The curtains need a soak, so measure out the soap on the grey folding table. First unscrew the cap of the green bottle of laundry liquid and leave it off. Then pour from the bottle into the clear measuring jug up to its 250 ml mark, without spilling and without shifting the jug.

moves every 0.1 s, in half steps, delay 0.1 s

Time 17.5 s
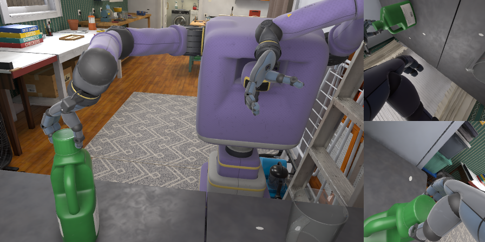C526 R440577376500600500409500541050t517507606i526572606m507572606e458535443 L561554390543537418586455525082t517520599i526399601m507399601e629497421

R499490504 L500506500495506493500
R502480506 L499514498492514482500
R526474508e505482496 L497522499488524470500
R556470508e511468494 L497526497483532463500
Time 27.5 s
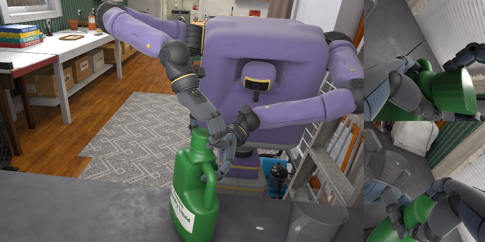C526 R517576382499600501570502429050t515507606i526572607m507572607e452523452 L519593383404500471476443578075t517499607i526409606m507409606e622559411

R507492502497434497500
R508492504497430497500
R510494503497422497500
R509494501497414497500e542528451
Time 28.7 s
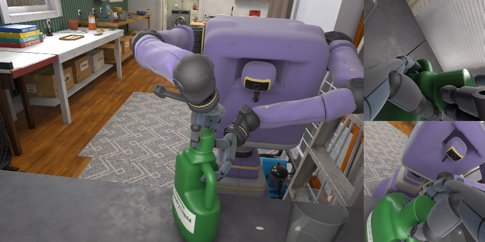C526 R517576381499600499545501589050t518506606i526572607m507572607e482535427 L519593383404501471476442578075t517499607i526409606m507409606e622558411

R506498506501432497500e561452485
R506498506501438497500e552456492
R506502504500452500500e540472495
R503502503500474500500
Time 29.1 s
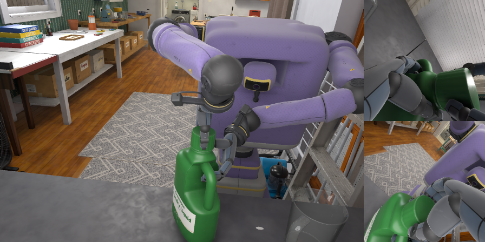C526 R518575382500600500500500600050t518506606i526571607m507571607e492527424 L519593383404501471476442578075t517499607i526409606m507409606e622558411

hold
hold
hold
R506500504
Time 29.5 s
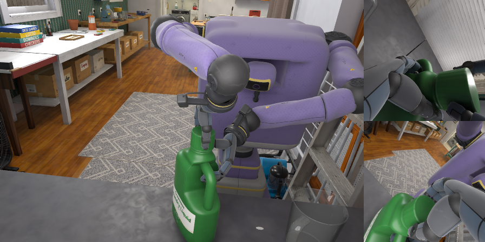C526 R518575381500600500493500600050t518506606i526572607m507572607e494525424 L519593383404501471476442578075t517499607i526409606m507409606e622558411

R506496504e512494498 Lt495474500i501524501m501511501
R504492505e514488497
R504488505e512490498
R506490504e514492497
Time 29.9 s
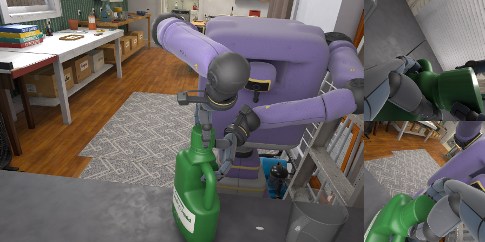C526 R518573381500600500493500600050t518506606i526572607m507572607e495523424 L519593383404501471476442578075t517499607i526409606m507409606e622558411

R506494504e512496498
Re508500499
R504500505
Li501524501m501511501
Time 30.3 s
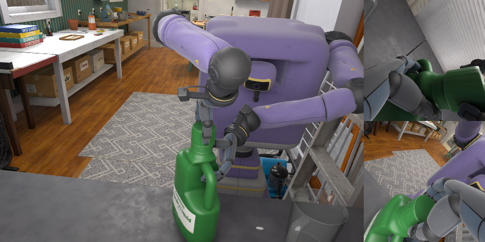C526 R518572382500600500493500600050t518506606i526572607m507572607e496522425 L519593383404501471476442578075t517499607i526409606m507409606e622558411

Rt500534492 Lt494475500i501524501m501511501
R503500503 Li501524501m501510501
R503488503e515486501 Li501524501m501510501
R501474504e520472504 Li501524501m501510501
R489466506500504500500e513468508 Li501524501m501510501
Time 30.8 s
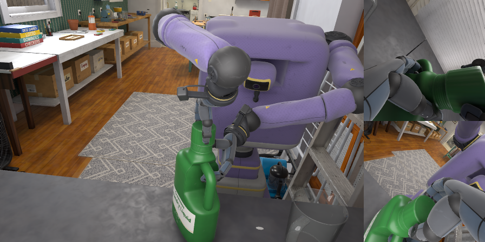C526 R517570382500600500493500600050t517507606i526572607m507572607e497518425 L519593382404501471476442578075t517500607i526409606m507409606e622558411

R470464510500508500500e496468512 Li501524501m501510501
R438486515500514500500e457492511 Li501524501m501510501
R413506517500520500500 Li501524501m501510501
R401520519500524500500 Li501524501m501510501
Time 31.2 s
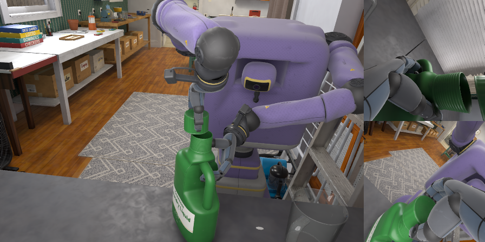C526 R510564383500600500499500600050t516506605i526572607m507572607e492514428 L519593383404500471476442578075t516500607i526409606m507409606e622558411

R403524521500524500500 Li501524501m501510501
R417540518500526500500e436538516 Li501525501m501510501
R431560515500526500500e445554513 Li501525501m501510501
R449580511501526502500e464554506 Li501525501m501510501
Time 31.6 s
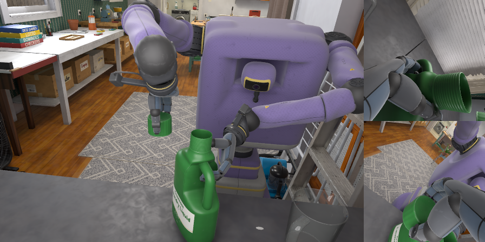C526 R489570386501600500518500598050t516506605i526572607m507572607e475519433 L518593383404501471476442578075t516500607i526409606m507409606e622558411

R465592510501524502500t503534493e481550500 Li501525501m501510501
R474598509500524500500e487552498
R475596508498524501500e487558498
R475596508498522501500
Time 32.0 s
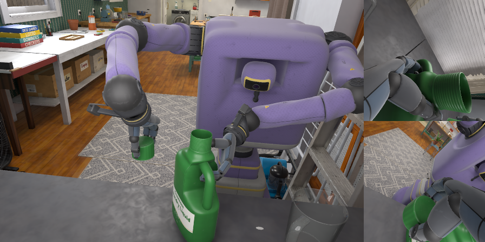C526 R480590388501600501536499593050t516506605i526572607m507572607e468531435 L518593383404501471476442578075t516500607i526409606m507409606e622558411

R477596508500522500500
R477596508500524500500
R479594507500522500500
R484582508499514503500
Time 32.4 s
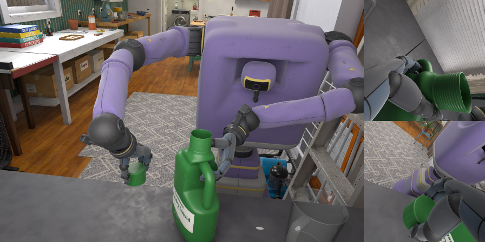C526 R473614389501600501554499584050t516506605i526572607m507572607e467548435 L518593383404501471476442578075t516500607i526409606m507409606e622558411

R493566505499508503500
R499552503
R501548504
R501548504
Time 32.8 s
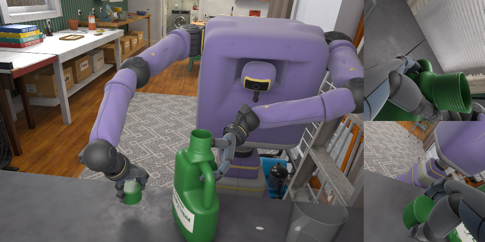C526 R471627389500600501559499581050t516506605i526572607m507572607e471556434 L518593383404501471476442578075t516500607i526409606m507409606e622558411

R501546504t504535493
R504534505
R505528507t503526496i500482496m500490498
R505516507t500509500i500494499m500497500
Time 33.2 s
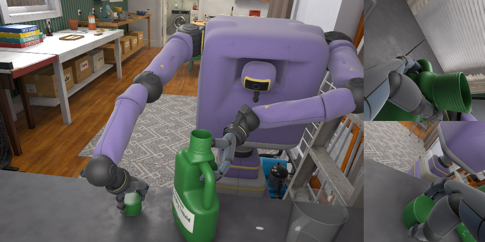C526 R471637389500600500559499581050t517506605i526571607m507571607e483568432 L518593383404501471476442578075t516500607i526409606m507409606e622558411

R504504505500502500500t499499500i500501500m500501500
Rt499497500i500503500m500503500
R504502505500500500500t500496499i500505500m500505500
Rt500489499i500513500m500513500
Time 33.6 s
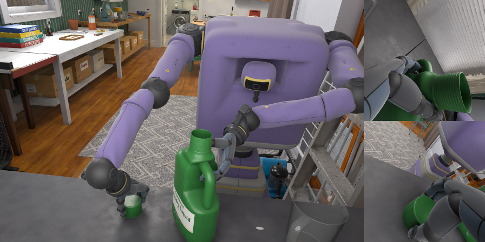C526 R471638390501600500560500580055t516503605i526574607m507574607e485569431 L518593383404501471476442578075t516500607i526409606m507409606e622558411

R503498503t500492500i500510500m500510500
Rt500496500i500505500m500505500
Rt500501501 Lt496475500i501525501m501510501
Rt501503501
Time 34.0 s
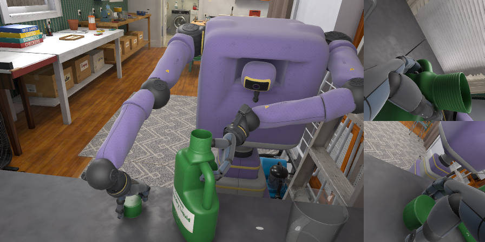C526 R471639390501600500559500580073t516495605i526583607m507583607e485569431 L518593383404501471476442578075t516500607i526409606m507409606e622558411

hold
hold
R501480502e466470501 L507486502499498503500
R501458502 L513470502501496504500
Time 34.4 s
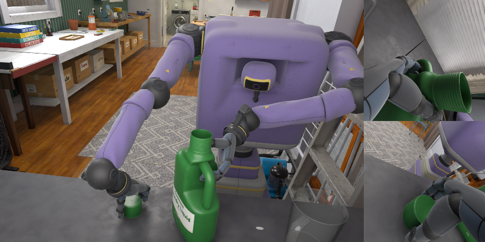C526 R472638389501600500559499581070t517498606i526583607m507583607e485569431 L518593383404501471476442578075t516499607i526409606m507409606e622558411

R499438511 L518460498504492505500t498476500i501526501m501508501
R503426516t500498500i500502500m500502500 L525460498508488506500
R501422527t500497500i500503500m500503500 L529466498511486507500
R497422541i500502500m500502500 L537472496514484510500t502476500
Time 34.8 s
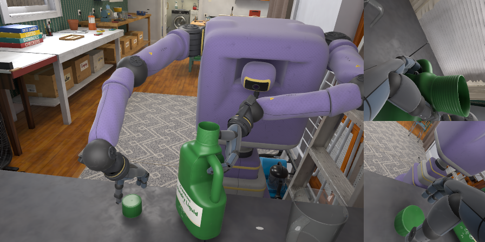C526 R471624391500600500559500580072t517497606i526584607m507584607e468554435 L523586382407500464473437573075t513499607i526409606m507409606e625555409

R495422553t500496499i500504500m500504500e437434549 L539478495517482511500
R494424557t500498500i500503500m500503500e446442551 L539484495517482513500t504476501
R494426557t500496499i500505500m500505500e453452554 L539486495515482514500
R494426557t500499500i500502500m500502500e458460557 L539488497515480514500
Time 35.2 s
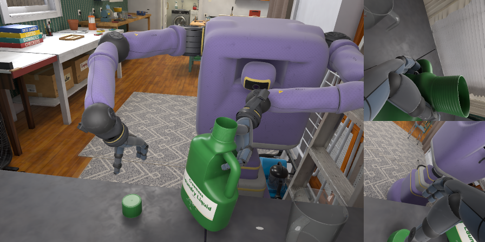C526 R468605403500600500559500581080t517492605i526588607m507588607e451537451 L532581380413497450469425558075t513499607i526409606m507409606e631554408

R494436551t500497499i500504500m500504500e468466549 L539490497516480516500
R496454537 L539492495516482516500t505476501i500527501
R499474522 L539494495516482516500
L540494493514480516500
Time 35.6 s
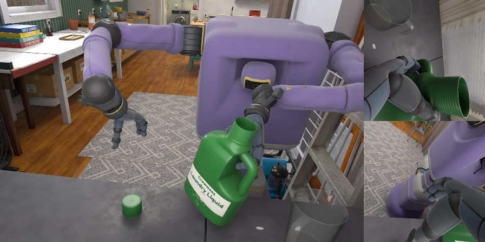C526 R467595411500600500559500581083t517490604i526592607m507592607e445533459 L540580378421496439469417546075t513499607i526408606m507408606e635556408

L539496495515482518500t506476501
L537498496515482518500
L535498496514482521500
L537498496514482521500t508477501i499528501m499509501
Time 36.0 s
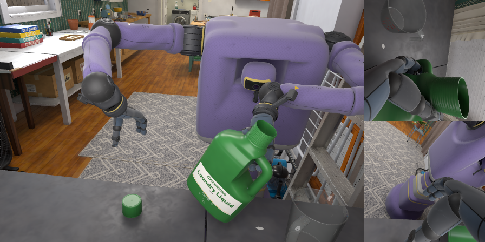C526 R467594412500600500559500581083t517489604i526592607m507592607e445532459 L548580377431494428473410533074t513498607i526408606m507408606e640559409

L537500496514482521500
L534502495512482521500
L532502495512484523500
L533502497513484525500t509477500i499529501m499509501
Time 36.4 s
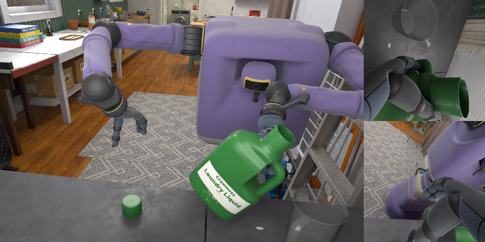C526 R467594412500600500559500581083t517489604i526592607m507592607e445532459 L557581375444492418483404521074t514498607i526408606m507408606e645563410

L535504496514484527500i499529501m499509501
L537512496514486529500i499529501m498509501
L536518494513488531500i499529501m498509501
L534524495510488530500t510477500i499529501m498509501
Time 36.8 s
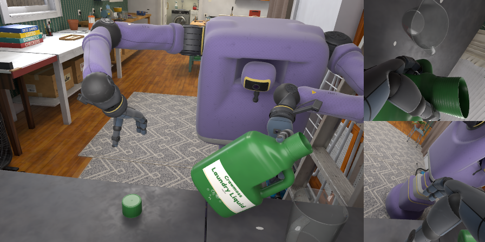C526 R467594412500600500559500581083t517489604i526592607m507592607e445532459 L564583373454491412496401512074t514498607i526408606m507408606e650567412

L528524497510490530500i499529501m498509501
L518524498511494532500i499529501m498509501
L510518499512496534500i499529501m498509501
L506514500512498534500t511477500i499529501m498509501
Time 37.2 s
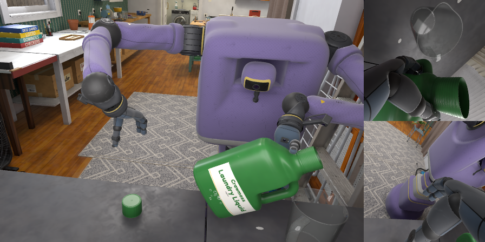C526 R467594412500600500559500581083t517489604i526592607m507592607e445532459 L569589372462489408517402504074t514498607i526408605m507408605e658574417

L503508503509500533500i499529501m498509501
L503506503508500529500i499529501m498509501
L501504504508500523500i499529501m498509501
L501500502506500517500i499529501m498509501
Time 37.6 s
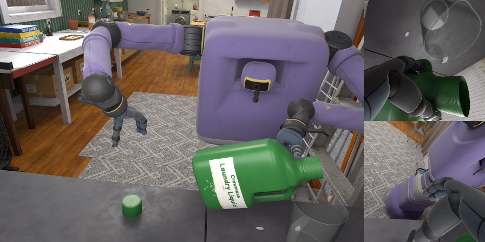C526 R467594412500600500559500581083t517489604i526592607m507592607e445532459 L569591372464488407532405500074t516498607i526408605m507408605e661577420

L501500502503500514500i499530501m498509501
L503500501502500512500i499530501m498509501
Lt510477500i499530501m498509501
Li499530501m498509501
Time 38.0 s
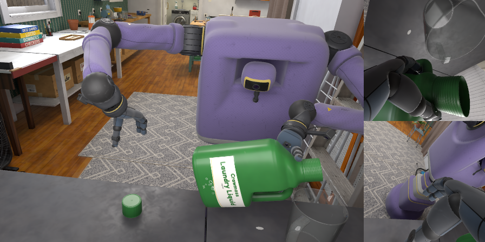C526 R467594412500600500559500581083t517489604i526592607m507592607e445532459 L569592372465488407536407498074t516498607i526408606m507408606e662579421

Li499530501m498509501
L501498502503500509500i499530501m498509501
L503500501505500515500i499530501m498509501
L503502501505500520500i499530501m498509501
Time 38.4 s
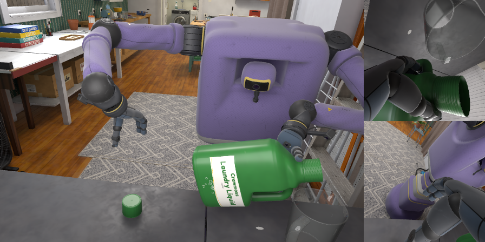C526 R467594412500600500559500581083t517489604i526592607m507592607e445532459 L569592372465488407537407498074t516498607i526408606m507408606e662579421

L503502503505500520500i499530501m498509501
L503500503503500516500i498530501m498509501
Lt501471498i500526502m500514503
hold
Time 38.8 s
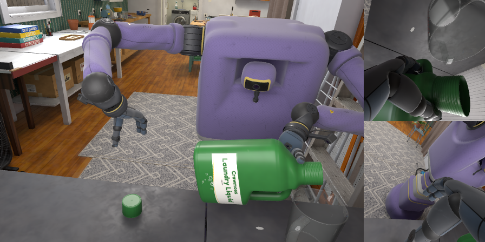C526 R467594412500600500559500581083t517489604i526592607m507592607e445532459 L570593372466487407543410496074t516497607i526408606m507408606e663581422

L501498502
hold
hold
hold
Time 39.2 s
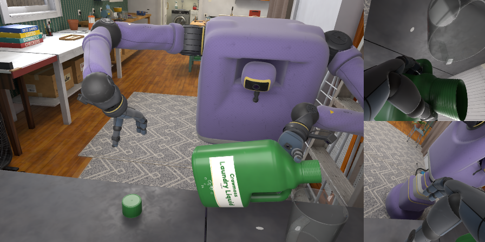C526 R467594412500600500559500581083t517489604i526592607m507592607e445532459 L570593372466488407543410496074t510496607i526406606m507406606e663581422

L503498501504500511500
L503500501505500515500
L503500501506500517500
L503500501503500516500
